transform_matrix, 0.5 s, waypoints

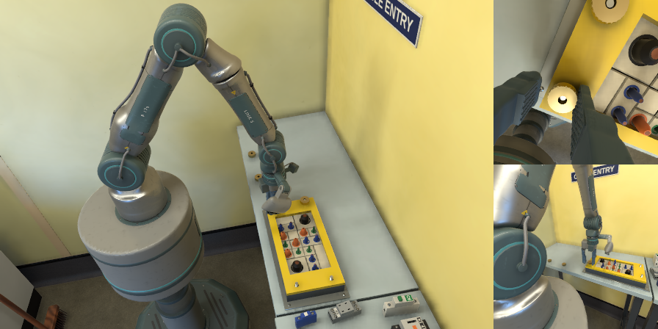R 398 -178 62, 0 0 -100, -17 -99 0, 38. Base. Camera 40 -889 973, 27 69 -67, 89 -45 -11
matrix: 0.986 -0.168 0.004 0.398 -0.168 -0.986 -0.004 -0.178 0.004 0.003 -1.000 0.062; gripper: 0.038
base: 0.000 0.000 0.000

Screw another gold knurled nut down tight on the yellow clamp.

matrix: 0.981 0.192 -0.002 0.403 0.192 -0.981 0.000 -0.181 -0.002 0.000 -1.000 0.061
